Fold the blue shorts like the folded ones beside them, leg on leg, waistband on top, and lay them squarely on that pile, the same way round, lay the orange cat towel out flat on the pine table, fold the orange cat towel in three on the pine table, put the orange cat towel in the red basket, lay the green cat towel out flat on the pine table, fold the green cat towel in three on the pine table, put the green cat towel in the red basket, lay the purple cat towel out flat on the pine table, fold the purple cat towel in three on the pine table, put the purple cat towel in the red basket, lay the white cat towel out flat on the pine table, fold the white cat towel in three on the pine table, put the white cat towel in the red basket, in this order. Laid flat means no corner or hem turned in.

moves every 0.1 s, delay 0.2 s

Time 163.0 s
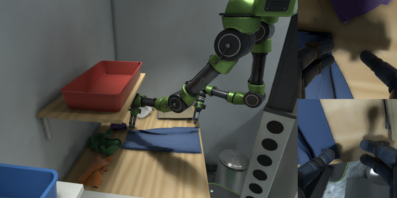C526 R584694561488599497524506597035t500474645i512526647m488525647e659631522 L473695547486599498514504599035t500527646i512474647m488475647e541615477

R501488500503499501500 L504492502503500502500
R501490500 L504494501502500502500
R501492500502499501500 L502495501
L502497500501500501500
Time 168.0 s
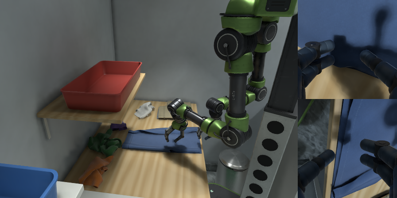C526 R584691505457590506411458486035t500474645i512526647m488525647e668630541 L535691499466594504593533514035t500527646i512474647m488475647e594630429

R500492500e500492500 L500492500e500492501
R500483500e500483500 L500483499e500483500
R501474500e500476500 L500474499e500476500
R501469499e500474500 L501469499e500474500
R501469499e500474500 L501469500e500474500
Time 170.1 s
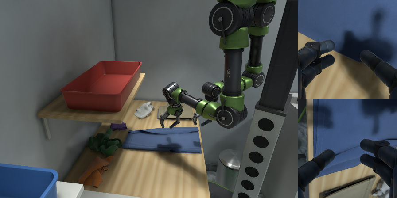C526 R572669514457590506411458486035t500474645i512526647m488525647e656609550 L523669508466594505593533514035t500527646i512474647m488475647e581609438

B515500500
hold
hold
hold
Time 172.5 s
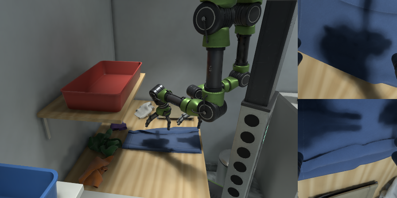C526 R563679519468594506406469486126t500425646i512573647m488573647e642610550 L514678514474596502596526509126t500574645i512427647m488426646e570610449

R498513500500500494500 L496514502499502496500
R498513501499500494500 L497513502499503495500
R498513501499500494500 L497513502499503495500
R498512501499500494500 L497512502499502495500
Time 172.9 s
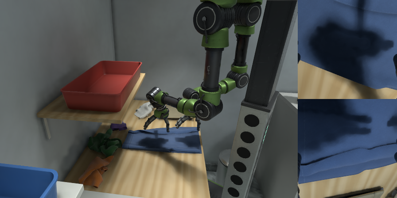C526 R562683520474597505404475486126t500425646i512573646m488574646e638611548 L513683515479598502598521506126t500575645i512426646m488426647e567611452

R498512501499500494500 L497512501498502495500
R498511501499500494500 L497511501499502495500
R498511501499500494500 L497511501499502495500
R498510501499500494500 L497511501499502495500
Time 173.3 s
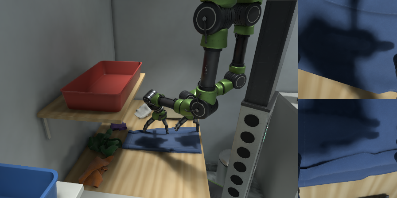C526 R562687520481598504403482486126t500425646i512573646m488574646e634611546 L511687515484599501599516503126t500575645i512426646m488426647e564611455

R498510501499501494500 L497510501499502495500
R498509501499501494500 L497510501500502495500
R499509502499501494500 L498509500500502495500
R499508502498500494500 L498509500500502495500
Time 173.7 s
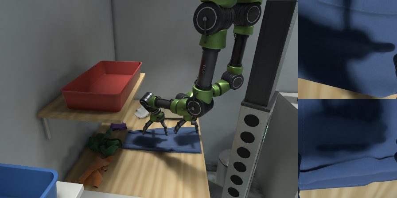C526 R561691521489599503401489487126t500425646i512573646m488574646e628611544 L510691516491600500600509500126t500575645i512426646m488426647e559611460

R499509502498500494500 L498508500499502495500
R499508501498500495500 L498507500499502496500
R499507501499501496500 L498506501500501496500
L499505500500501497500
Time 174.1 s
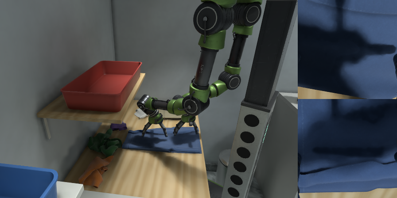C526 R560695521496600501401496487126t500425646i512573646m488574646e623611542 L509694516497600500600503498126t500575645i512426646m488426647e555610463

R500502500 L500503500
L500501500500501499500
hold
hold
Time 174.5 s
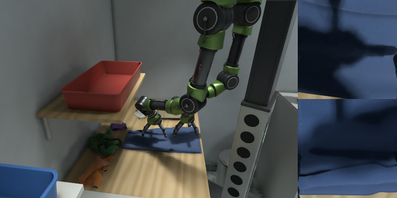C526 R560696521498600501401498488126t500425646i512573646m488574646e622611542 L509696516500600500600500497126t500575645i512426646m488426647e554610465

hold
R502502501 L501502500
R502505502499500499500 L502505501
R503509504 L503509503
R503511506 L503511506
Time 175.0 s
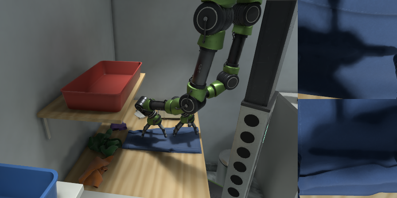C526 R560696521498600501401498488126t500425646i512573646m488574646e622611542 L509696516500600500600500496126t500575645i512426646m488426647e553610465

R503510509500499499500 L503510509
R503508512 L503508512
R503504514 L503504514
R504502515 L503502515
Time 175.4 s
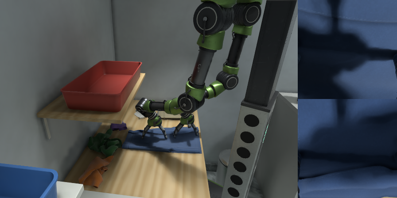C526 R561700524500600500401500487126t500425646i512573646m488574646e621611542 L510700519500600500600500496126t500575645i512426646m488426647e551610467

R504501515 L504500516
R504500514 L504500516
R503500514 L504500516
R502499514500500500500 L503499517
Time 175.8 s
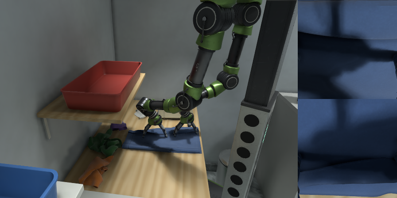C526 R562701529500600500401500487126t500425646i512574646m488574646e622611542 L510701524500600500600500496126t500575645i512426646m488426647e549609470

R502500515 L503499516
R503500515 L503500516
R504500515 L503499516
R504500514 L503499516
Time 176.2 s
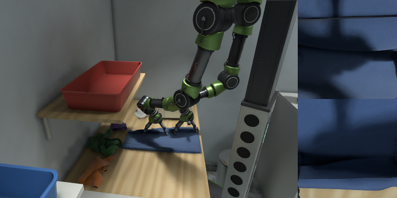C526 R562701534500600499401500487126t500425646i512574646m488574646e623611543 L511701529500600500600500496126t500575645i512426646m488426647e547608473

R503500514 L504499516
R503500515 L503500516
R503499516 L503500516
R503499516 L503499516
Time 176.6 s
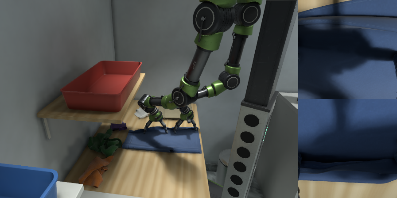C526 R563701540500600499401500487126t500425646i512574646m488574646e625611544 L512701536500600500600500496126t500575645i512426646m488426647e545607478

R503499516 L503499517
R503500516 L503499516
R503500515t500501499 L503499516
R503500515 L504499516
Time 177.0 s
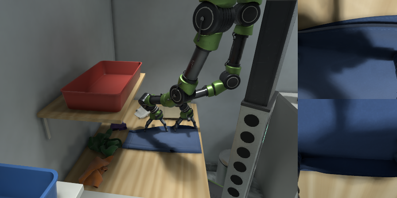C526 R564701545500600499401500487126t500425646i512574646m488574646e626611544 L513701541500600500600500496126t500575645i512426646m488426647e543606481

R503499515 L504499516
R504499515t500499500 L503499516
R503499514 L503499515
R503499513 L503498516
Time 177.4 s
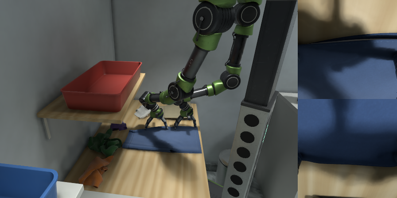C526 R564701550500600499401500487126t500426645i512574646m488574646e626611544 L514701546500600500600500496126t500575645i512426646m488426647e541604486

R503498513501500501500 L503497516500500501500
R503497512501500502500 L503496516
R503494510 L504494513500500501500
R502491509500500503500 L504491512501500501500
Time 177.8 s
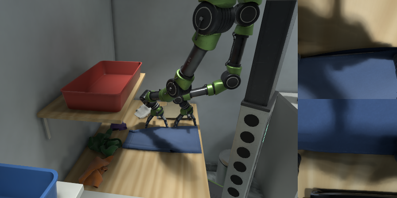C526 R565700555499600500401499487126t500425645i512574646m488574646e627611545 L514700552499600500600501496126t500575645i512426646m488426647e539601491

R502488507501500503500 L505488510501500502500
R502487506501500503500 L505487509
R502488505 L504487508
R501489504500500502500 L503488507500500501500
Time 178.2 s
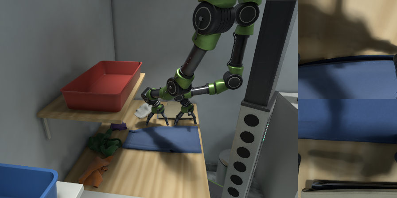C526 R566697558496600500401496487126t500425645i512574646m488574646e630611544 L515697556498600500600502496126t500575645i512426646m488426647e540601493

R501491503500500502500 L503491505
R501493502 L502493503
L502496501
hold
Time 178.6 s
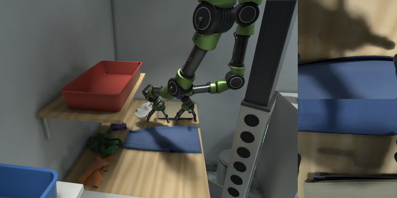C526 R566694560494600500401494487126t500425645i512574646m488574646e633611544 L516694559497600500600503496126t500575645i512426646m488426647e541601492

R500499499 L501499500
hold
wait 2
R500499499500501501500t500509500i500491500m500491500 L500499492t500491500i500509500m500509500
R500498498t500512500i500487500m500487500 L500498484t500488500i500512500m500512500
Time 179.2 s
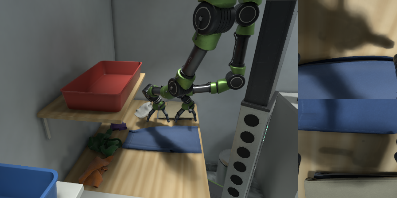C526 R566693560493600500401494487126t500425645i512574646m488574646e634611544 L517693559497600500600503496126t500575645i512426646m488426647e541601492

R499497497501503501500t500512500i500488500m500488500 L501497472t500489500i500512500m500511500
R497497495501503502500t500504500i500500499m500501500 L501497464500501500500i500502500m500502500
R495497494501504502500t500510501i500493501m500493501 L502497458500502500500t500491501i500507501m500506501
R493497493500503502500t500503500i500497500m500496500 L502498457t500498500i500503500m500502500
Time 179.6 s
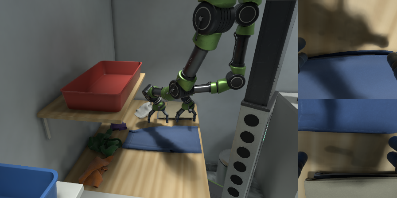C526 R566693560493600500401493489109t500436646i512562647m488562647e634611544 L517693555497600500600503496110t500564646i512437647m488437647e543603488

R491498493500504502500t500503500m500496500 L503498457500502501500t500498499m500503499
R490498493500504502500t500502500i500498500m500499500 L504499458i500501499m500502499
R489499493500504502500t500516501i500488501m500489501 L505499458500502500500t500488501i500508501m500507501
R488499492500504501500t500500499i500501500m500499500 L506499457t500499500i500500499m500501500
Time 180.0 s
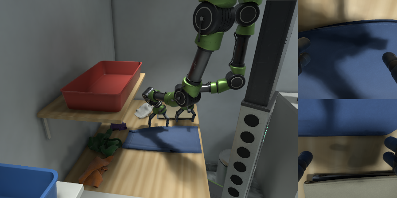C526 R563692558490600501401491493100t500441646i512558647m488558647e634611544 L517692541497600501600503494101t500559646i512442647m488440647e549608475

R485500490500504500500t500496499i500502499m500501499 L506500457500502500500t500502500i500499500
R480500489500505499500i500506499 L508500457499502500500
R476500489499505498500 L509501458499502500500
R474501489499505498500 L510501459499502499500
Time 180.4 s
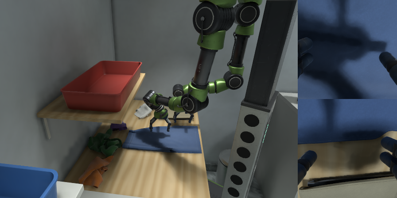C526 R559692555489599502401489498093t500445646i512555647m488555647e630611544 L519692527497600501600503492095t500556646i512444647m488443647e557610464

R472502489499505498500 L511502460
R471502488499505498500 L513502460500502499500
R469502488499505498500 L514503459499502499500
R469503488499505497500 L514504460499502499500
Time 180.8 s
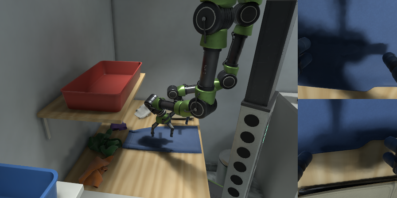C526 R549693551492600502400492505099t500441646i512558647m488558647e617610545 L523692511498600501599502490100t500559646i512442647m488442647e566611453

R471507490499506496500 L512507465499502499500
R475510492499506496500 L510510472
R483512494499504496500 L506513482500501499500
R491512496499502497500 L504513490
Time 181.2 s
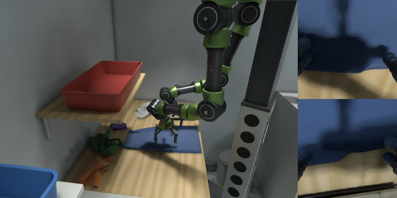C526 R540694547496600502401495510099t500441645i512558647m488558647e606608545 L526694499499600501599501487100t500559646i512442647m488442647e572610449

R497508498499501498500 L502509496
R500504499
hold
hold
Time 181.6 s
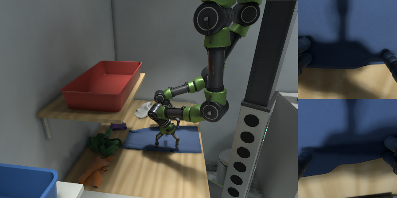C526 R535698546500600501401500514099t500441645i512558647m488558647e596604545 L528698494500600501599500487100t500559646i512442647m488442647e574610448

hold
R501502500 L501502500
R501507500 L501506500
R501509500 L501508500
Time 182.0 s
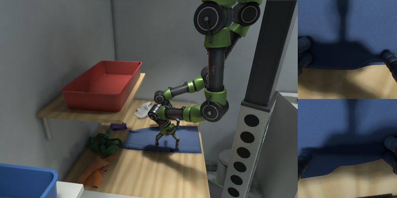C526 R535698545500600500401500514099t500441645i512558647m488558647e595604545 L528698494500600501599500487100t500559646i512442647m488442647e574610448

R501508500 L501507499
R500505500 L501505500
R500503500 L501504500
R501503500 L501503500
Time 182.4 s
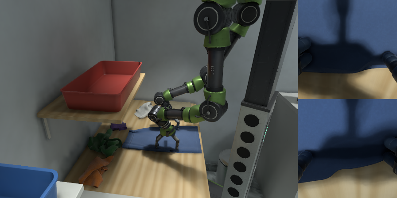C526 R535701546500600500401500514100t500441645i512558647m488558647e593604545 L528701494500600501599500487100t500559646i512442647m488442647e574610449

R501504500
R501503500i500501500
hold
Rm500501500
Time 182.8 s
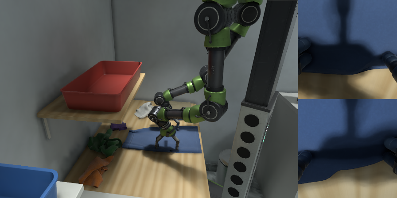C526 R535702546499600500401499514100t500440645i512557646m488558646e593603545 L528701494499600501599501487101t500559646i512442647m488442647e573610449

hold
Lm500501500
Rt500501500i500502500
Ri500502500
Ri500502501 Lt500499500i500499500
Rt500506501i500495501m500496501 Lt500496500i500504500m500505500
R501502500t500513500i500487500m500488500 Lt500488500i500512500m500512500
Ri500488500 Lt500488500m500512500
Rt500512500i500487500m500489500 L501502499t500488500i500512500m500513500
Rt500511500i500487500m500489500 Lt500488500i500512500m500513500
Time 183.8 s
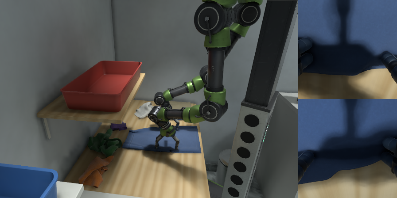C526 R535702546499600500401499514090t500446645i512554646m488552647e593603545 L528701494499600501599501487091t500554645i512447647m488446646e573610449

Rt500514500i500488501m500490500 Lt500492500i500506500m500507500
Rt500528496i500478499m500479498 Lt500478497i500517499m500517499
Rt500537489i500469495m500471494 Lt500466492i500527496m500527496
R503503500t500532490i500470494m500473494 Lt500464489i500530494m500531494
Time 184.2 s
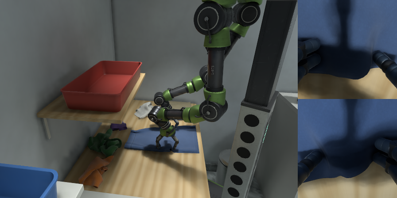C526 R534701546499600500401499514067t500459645i512544646m488542647e593603545 L528701494499600501599501487072t500544645i512455646m488455646e573610449

Rt500518495i500479496m500481496 Lt500476492i500524495m500525495
Rt500503502i500491500m500492500 L501501500t500490499i500513499m500514499
R502501500t500496505i500498502m500499502 L501501500t500501505i500504502m500505502
Rt500495505i500500503m500501503 Lt500505505i500500502m500500502
